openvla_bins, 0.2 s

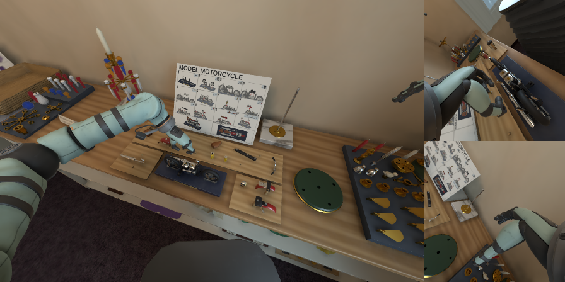R 443 -62 327, -1 63 78, -3 -78 63, 81, tips 13 -10 103, 18 89 104, 3 90 105. L -108 41 576, -3 62 78, -95 -27 18, 16, tips 14 -20 90, 14 -59 91, 5 -36 62. Base. Head -2 44. Camera 1364, 0 -63 -78

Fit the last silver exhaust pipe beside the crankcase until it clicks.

128 128 128 128 128 128 255 128 128 128 128 128 128 128 128 128 110 123 124 130 129 127 50 128 128 128 128 127 128 128 128 128 128 128 128 128 128
